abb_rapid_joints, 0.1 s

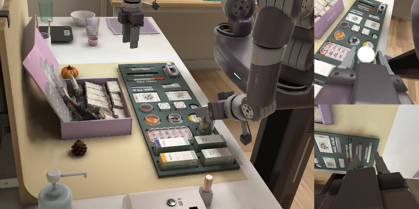R joints 13 12 33 96 0 39 -30, 416 -271 129, -1 0 -100, 30 -95 0, 46. L joints 40 33 25 134 -110 -50 -15, 260 146 88, 15 -81 -57, -98 -18 -1, 62. Torso joints 629. Base. Camera 694 1006 674, -26 -81 -52, -96 25 9
T_ROB_R: MoveAbsJ [13.0,11.9,33.5,96.3,-0.3,38.6,-30.2], vmax, fine, tool0;
T_ROB_R: g_MoveTo 46.2;
T_ROB_L: MoveAbsJ [39.6,33.0,25.4,134.2,-110.1,-49.8,-15.3], vmax, fine, tool0;
T_ROB_L: g_MoveTo 61.8;
Set_torso [629.2];
Set_base [0.0,0.0,0.0];

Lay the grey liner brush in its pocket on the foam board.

T_ROB_R: MoveAbsJ [10.6,13.0,33.1,95.1,-0.4,39.1,-26.8], vmax, fine, tool0;
T_ROB_L: MoveAbsJ [40.9,32.3,24.0,134.7,-112.7,-50.2,-13.2], vmax, fine, tool0;
Set_base [0.1,0.1,0.0];
